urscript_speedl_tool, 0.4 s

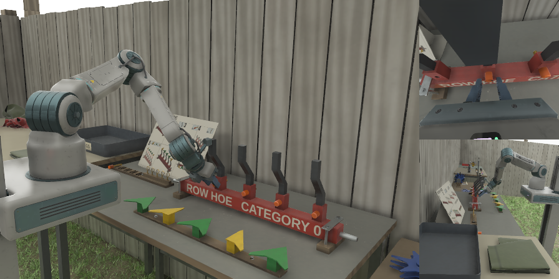R 20 448 1279, 46 71 53, 76 0 -65, 32. Base. Camera 552, 0 22 98, 100 -2 0

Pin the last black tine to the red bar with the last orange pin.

speedl(in_tool([-0.014, -0.155, -0.051, 0.00, 0.00, 0.00]), a=5)
rq_move(180)
set_base([0.000, 0.000, 0.000])
